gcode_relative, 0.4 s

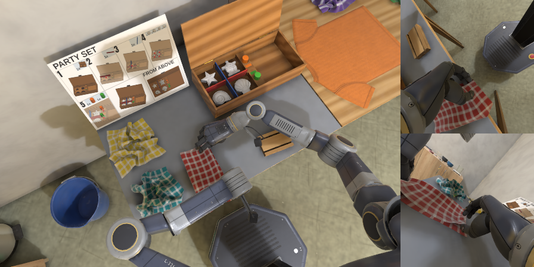R 523 53 30, 2 51 -86, 4 86 51, 21, tips 15 29 124, 23 65 126, 6 65 125, -10 40 66, -21 39 60. L 327 62 32, 2 50 -86, 2 86 50, 22, tips 15 -28 124, 24 -65 125, 7 -65 125, -10 -40 66, -22 -39 60. Base. Camera 303 173 946, 29 -14 -95, -47 -88 -1

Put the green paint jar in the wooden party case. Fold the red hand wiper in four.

T1 G91 G1 X0.2 Y-24.3 Z13.4 A-2.1 B0.3 C-0.3 S27.8
T1 M100 (thumb) 0.0 -2.4 0.0
T1 M100 (index) 0.0 2.4 0.0
T1 M100 (middle) 0.0 2.4 0.0
T2 G91 G1 X-1.3 Y-23.9 Z15.9 A-4.9 B0.2 C0.6 S28.7
T2 M100 (thumb) -0.1 2.2 0.0
T2 M100 (index) 0.0 -2.2 0.0
T2 M100 (middle) 0.0 -2.3 0.0
